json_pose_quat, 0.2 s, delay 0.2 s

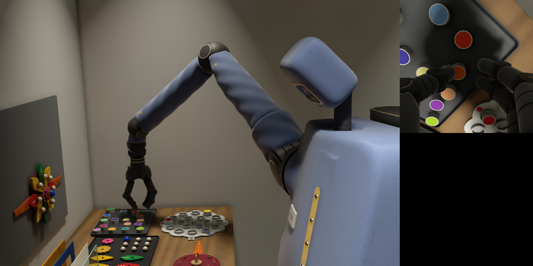R 512 -918 66, -1 0 -100, -92 -39 1, 31, tips 0 -28 177, 15 26 178, -15 26 179. Base. Camera 523 941 707, -14 -97 -18, -99 15 -4
{"arm": {"position": [0.512, -0.918, 0.066], "rotation": [0.003, 0.835, -0.551, -0.001], "gripper": 0.031, "thumb": [0.000, -0.028, 0.177], "index": [0.015, 0.026, 0.178], "middle": [-0.015, 0.026, 0.179]}, "base": [0.000, 0.000, 0.000]}

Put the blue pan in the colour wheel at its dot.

{"arm": {"position": [0.608, -0.931, 0.062], "rotation": [0.001, 0.916, -0.401, 0.003], "thumb": [0.000, -0.027, 0.177], "index": [0.015, 0.025, 0.178], "middle": [-0.015, 0.026, 0.178]}}
